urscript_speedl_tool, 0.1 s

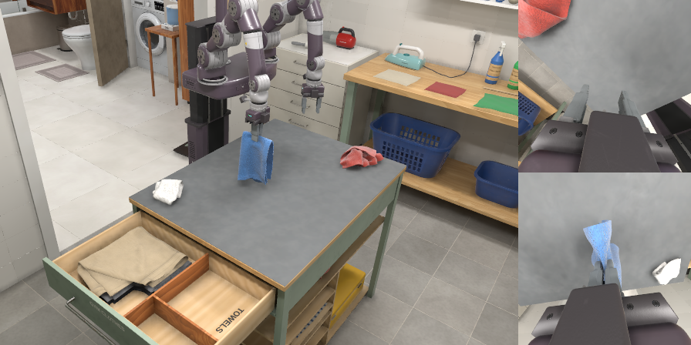R 25 837 1620, -1 100 0, -61 -1 -79, 9. L 275 868 1976, 0 100 0, -99 0 -11, 56. Base. Camera 1911, 2 52 85, 100 -4 0

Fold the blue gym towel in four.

speedl(in_tool([-0.002, 0.176, 0.003, -0.06, 0.01, 0.01]), a=5) # right
rq_move(243) # right
speedl(in_tool([0.000, 0.000, 0.000, 0.00, 0.00, 0.00]), a=5) # left
rq_move(102) # left
set_base([0.000, 0.000, 0.00])
